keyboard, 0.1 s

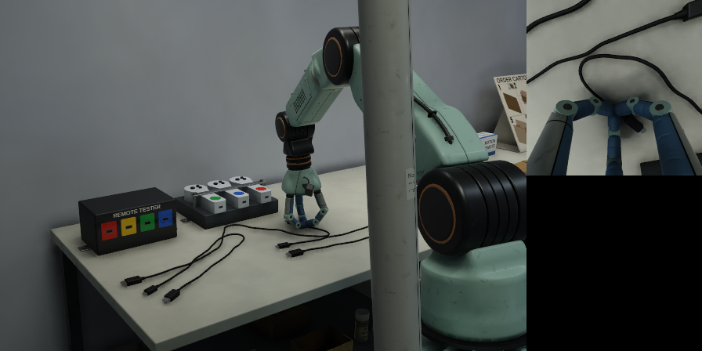R 109 522 1316, 13 99 -5, -93 14 35, 1, tips 0 -9 133, 7 4 134, -7 4 134. Base. Camera 525, 0 29 96, 100 -1 0

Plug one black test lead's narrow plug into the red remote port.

> x1 thumb 0 2 -3 index -3 -2 -4 middle 3 -2 -4
